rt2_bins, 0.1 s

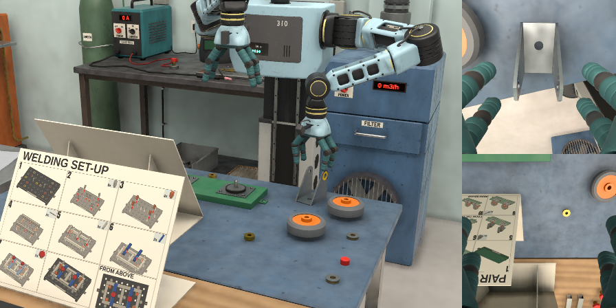R 549 56 1184, 0 0 -100, 0 100 0, 112, tips 19 -66 131, 19 66 131, -19 66 131, -19 -66 131. L 338 221 917, 0 0 -100, -27 -96 0, 73, tips 19 45 131, 19 -45 131, -19 -45 131, -19 45 131. Base. Camera 1912 662 1495, -86 -38 -33, -41 91 1

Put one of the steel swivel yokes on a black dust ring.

0 128 128 128 128 128 128 0 128 128 128 128 128 128 128 128 128 128 128 128 128 128 128 128 128 128 87 128 128 128 128 128 128 128 128 128 128 128 128 128 128 128
